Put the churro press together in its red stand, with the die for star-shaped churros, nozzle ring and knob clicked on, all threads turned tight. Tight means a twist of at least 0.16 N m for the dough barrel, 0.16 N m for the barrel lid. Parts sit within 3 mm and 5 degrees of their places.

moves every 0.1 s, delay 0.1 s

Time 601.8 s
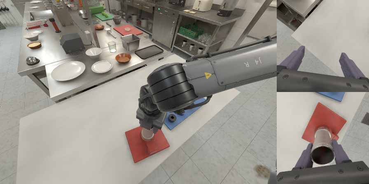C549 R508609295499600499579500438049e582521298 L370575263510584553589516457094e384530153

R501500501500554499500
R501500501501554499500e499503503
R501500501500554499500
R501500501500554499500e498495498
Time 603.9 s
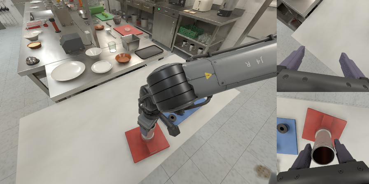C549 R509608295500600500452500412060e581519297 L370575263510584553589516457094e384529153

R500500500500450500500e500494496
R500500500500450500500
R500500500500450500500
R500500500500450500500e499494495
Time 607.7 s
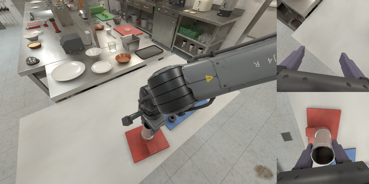C549 R509609295500600500458500591050e580512292 L370575263510584553589516457094e384530153

R500500500500550500500e502504504
R500500501500550500500
R500500501501550500500
R500500501501550500500e501504504
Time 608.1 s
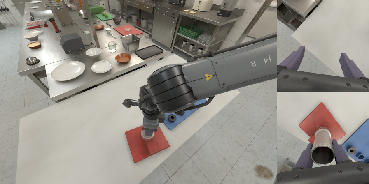C549 R509609295500600499533500594050e581515294 L370575263510584553589516457094e384530153

R500500501501550500500
R500500501501550500500
R500500501501550500500e501504503
R500500501501550500500
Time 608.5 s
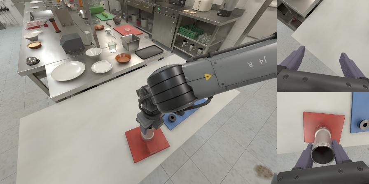C549 R509609295500600499585501553050e581517296 L370575263510584553589516457094e384530153

R500500501501550499500
R501500501500550499500e500503503
R501500501500550500500
R501500501501550499500
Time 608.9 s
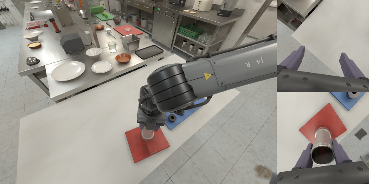C549 R509609295499600499598500480050e581519297 L370575263510584553589517457094e384530153

R501500501501550499500e498503502
R501500501500551499500
R501500501500551499500e499502501
R501500500500550499500e498493495
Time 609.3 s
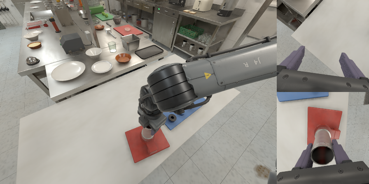C549 R508609295499600499547500412050e582522299 L370575263510584553589516457094e385530153

R501500500500550499500
R501500500500550499500e498499500
R501500500500550499500
R501500500500550499500
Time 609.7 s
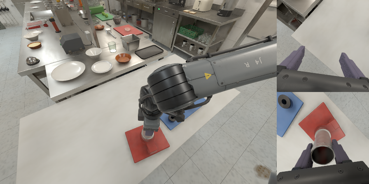C549 R508609295500600500473500404050e582521299 L370575263510584553589517457094e385530153

R501500500500550499500e499503503
R501500500500539499500
R501500500500518499500
hold
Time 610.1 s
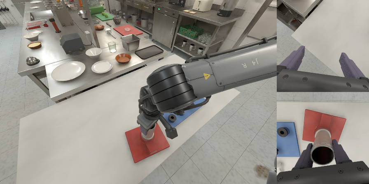C549 R508609295500600500428500431050e581522300 L370575263510584553589517457094e384530153

hold
R501500500500500500510
hold
hold
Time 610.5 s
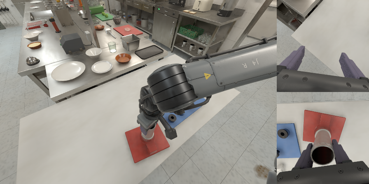C549 R509609295499600500427499432050e582523300 L370575263510584553589516457094e384530153

hold
hold
hold
R500499500500496500500
R500499500500477500500
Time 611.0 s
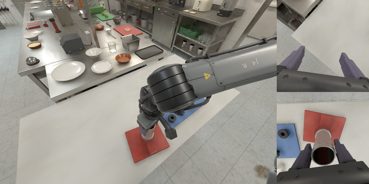C549 R509609295500600500427500432060e582523300 L370575263510584553589516457094e384530153

R500500500500458500500e498495496
R500500500500449500500
R500500500500447500500
R500500500500447500500e499494496
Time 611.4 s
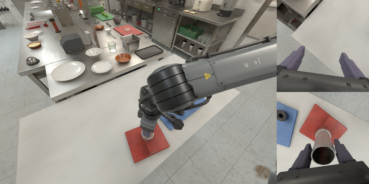C549 R509609295500600500483500402060e582521299 L370575263510584553589516457094e384530153

R500500500500447500500
R500500500500446500500e499494495
R500500500500446500500
R500500500500447500500
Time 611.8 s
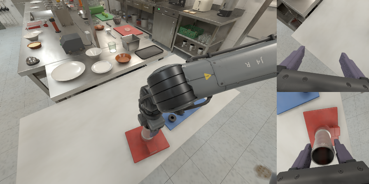C549 R509609295500600500560500420060e581518297 L370575263510584553589516457094e384530153

R500500500500447500500e499493495
R500500500500447500500
R500500500500447500500
R500500500500447500500e500494495
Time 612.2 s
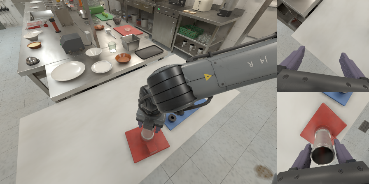C549 R509609295500600500599499489060e580516295 L370575263510584553589516457094e384530153

R500500500500447501500
R500500500500447501500e500493494
R500500500500447500500
R500499500500447500500
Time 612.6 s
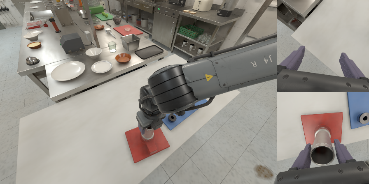C549 R509609295500600500576500565060e580513292 L370575263510584553589516457094e384530153

R500500500500447500500e499494495
R500500500500447500500
R500500500500447500500
R499500500500447501500e501502501
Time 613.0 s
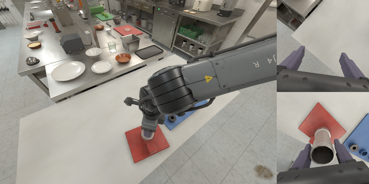C549 R509609295500600500505500600060e579511291 L370575263510584553589516457094e384530153

R500500500500446500500
R500500500500446500500
R500500500500447500500
R500500500500447500500e500501500
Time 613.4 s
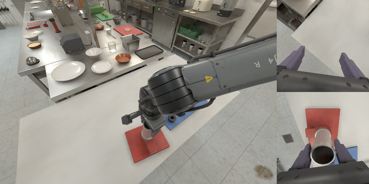C549 R509609295500600500430500572060e579511290 L370575263510584553589516457094e384530153

R500500500500447500500e501504503
R500500501500447500500
R500500500500451500500
R500500500500470500500
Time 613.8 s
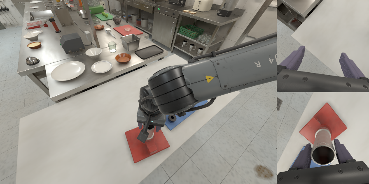C549 R509609295500600500400500499060e580511290 L370575263510584553589516457094e384530153

R500500500500489500500
hold
hold
R500500500500501500478
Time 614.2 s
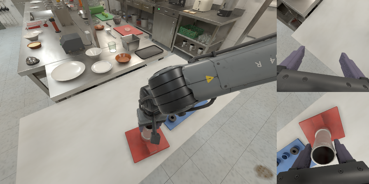C549 R509609295500600500402500481060e580511290 L370575263510584553589516457094e384530153

hold
hold
hold
hold
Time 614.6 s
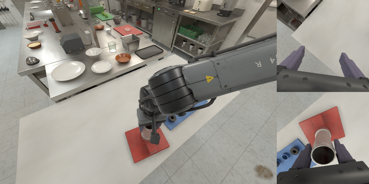C549 R509609295500600500402500482050e580511290 L370575263510584553589516457094e384530153

hold
R500500500500503500500
R500500500500522500500
R500500500500542500500e501503503
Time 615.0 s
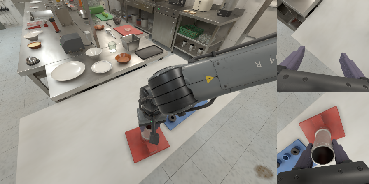C549 R509609295500600500400500496050e580511291 L370575263510584553589516457094e384530153

R500500500500551500500
R500500500500552500500
R500500500500553500500e502505505
R500500500500553500500
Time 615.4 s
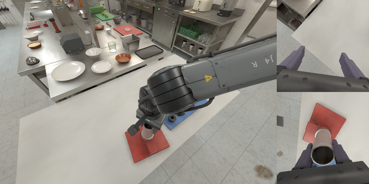C549 R509609295500600500427500568050e580513293 L370575263510584553589516457094e384530153

R500500500500552500500
R500500500500552500500e502505504
R500500501500553500500
R500500501501550500500
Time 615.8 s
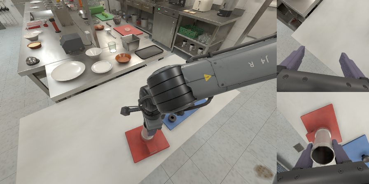C549 R509609295500600499488501599050e580515294 L370575263510584553589516457094e384530153

R500500501501537500500e501502502
R500500501501524500500
R500500501501519500500
R500500501501517500500
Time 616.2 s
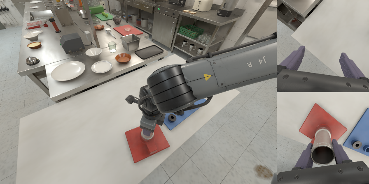C549 R509609295500600499539500592050e581517296 L370575263510584553589516457094e384530153

R500500501501517500500
R500500501501520500500
R500500501501532500500e500501501
R500500501501542500500
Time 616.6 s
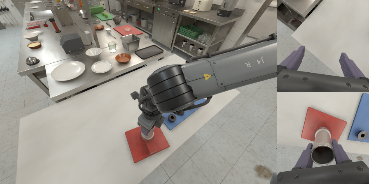C549 R509609295500600499572500570050e581519297 L370575263510584553589516457094e384530153

R500500501501536500500
R501500501500524500500
R501500501500519500500
R500500501501518499500e498499500
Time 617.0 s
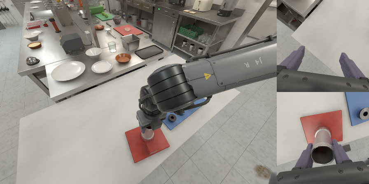C549 R509609295499600499593501536050e582520298 L370575263510584553589516457094e384530153

R500500501501517499500
R501500501501519499500
R501500501501532500500
R501500501501543500500e500502501
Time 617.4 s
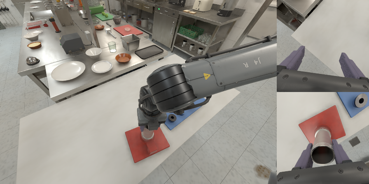C549 R509609295499600500600501497050e582521299 L370575263510584553589516457094e384530153

R501500501500536499500
R501500501500524499500
R501500501501519499500
R501500500501518499500
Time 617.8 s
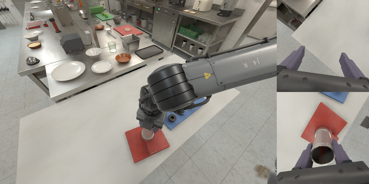C549 R509609295499600500589500455050e582522300 L370575263510584553589516457094e385530153

R501500500500517499500e498493496
R501500501500517499500e498489493
R501500500500515499500
R501500500500512499500
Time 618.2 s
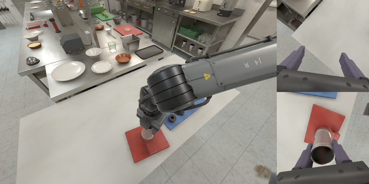C549 R509609295500600500577500436050e581520298 L370575263510584553589517457094e384530153

R501500500500508500500
R501500500500505500500
R501500501500504499500
R500500501500504499500
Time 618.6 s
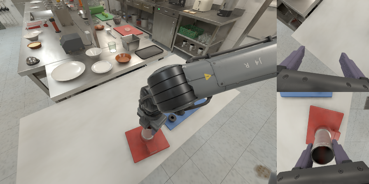C549 R509609295500600500571500429050e582521298 L370575263510584553589516457094e384530153

R501500500500505500500
R501500500500505500500
R500500500500507500500e499497498
R500500501500510499500
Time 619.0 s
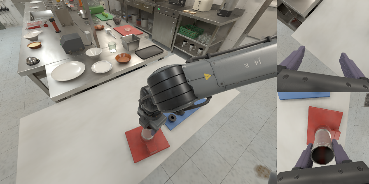C549 R509609295500600500565500424049e581520298 L370575263510584553589516457094e384530153

R500500501500512500500
R501500500500511500500
R501500500500509500500
R500500500500499500500
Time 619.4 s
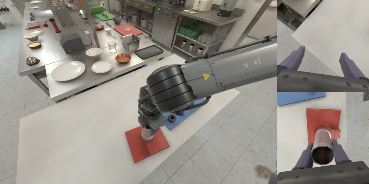C549 R509609295500600500555500416049e581520298 L370575263510584553589516457094e384530153

hold
hold
R500500500
hold
R500500500500500500519
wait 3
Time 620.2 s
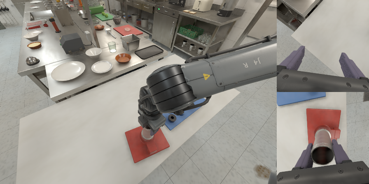C549 R509609295500600500557500418049e581520298 L370575263510584553589516457094e384530153

hold
hold
R500497500
R500484500
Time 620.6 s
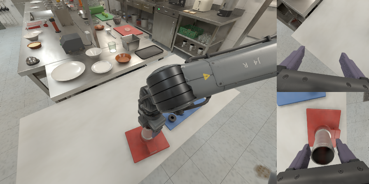C549 R509609295500600500558500418068e581520298 L370575263510584553589516457094e384530153

R500471502500499500500e505485487
R502464512501496499500e503474477
R504466525502492497500e498475478
R506482542503488496500e492487490
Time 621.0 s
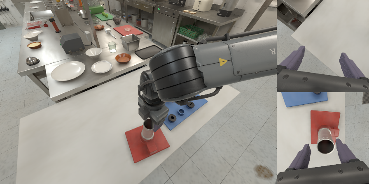C549 R509595300502600501563500422068e582511290 L370575263510584553589516457094e384530153

R507499555504485496500e487497500
R508510559505482495500e484501505
R508516559506480495500e483504507
R508520559507479496500e486510511
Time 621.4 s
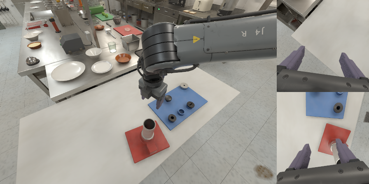C549 R513598325507599509581499441068e576511292 L370575263510584553589517457094e384530153

R508521559509477496500e490513513
R507522559510476496500e494516515
R506523559510476497500e500523519
R505524559510475498500e508533523
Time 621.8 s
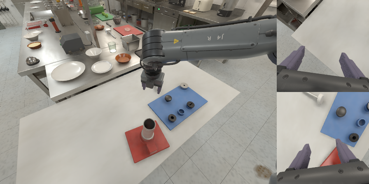C549 R515605348507597522595500469068e573516296 L370575263510584553589517457094e384530153

R506524558510475499500e513538523
R505525557510476500500e516541522
R504525557510477501500e517542519
R504526557510477501500e512538515
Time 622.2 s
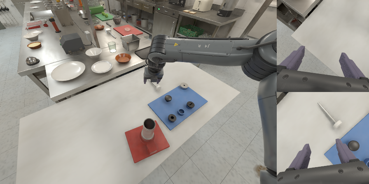C549 R517617377496593537599500510068e578536308 L370575263510584553589517457094e384530153

R504526556509478502500e508536512
R504527555509480503500
R504528553508483503500
R502526547506486503500
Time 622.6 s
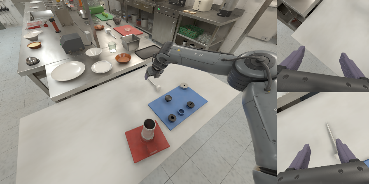C549 R519628401481588545592500539068e578550313 L370575263510584553589516457094e384530153

R501524539505489503500e483531509
R500521527504492502500e487527506
R500516515502495501500
R499509506
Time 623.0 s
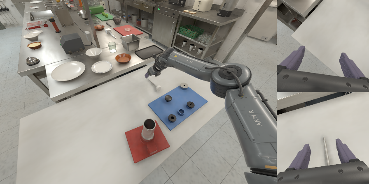C549 R520637413473585545586500551068e571561315 L370575263510584553589516457094e384530153

hold
hold
hold
R498515505500500500478
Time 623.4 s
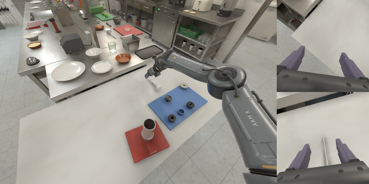C549 R520638414473585546586500551068e571561315 L370576263510584553589516457094e384530153

R497529508
R495531507
R497522505
R499512503501501500500
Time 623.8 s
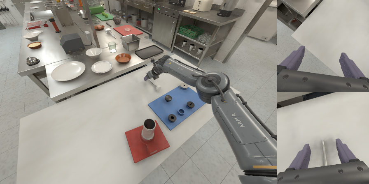C549 R518649416473585545586500552065e564569316 L370575263510584553589517457094e384530153

hold
hold
hold
hold
hold
